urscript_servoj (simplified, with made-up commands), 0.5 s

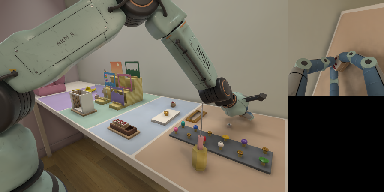R joints 31 42 91 149 27 28, 647 -350 40, 82 -26 -51, -48 17 -86, 15, tips 0 -10 142, 17 5 145, -18 5 145. Torso joints 156. Base. Camera -43 -415 301, 71 64 -29, 65 -76 -6
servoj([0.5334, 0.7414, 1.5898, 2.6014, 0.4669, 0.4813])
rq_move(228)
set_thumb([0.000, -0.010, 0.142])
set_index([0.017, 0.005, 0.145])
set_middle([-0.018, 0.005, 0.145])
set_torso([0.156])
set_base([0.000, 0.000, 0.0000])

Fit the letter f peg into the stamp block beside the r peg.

servoj([0.5566, 0.5425, 1.6378, 1.9271, 0.3698, 0.6009])
rq_move(255)
set_index([0.005, 0.003, 0.140])
set_middle([-0.006, 0.003, 0.140])
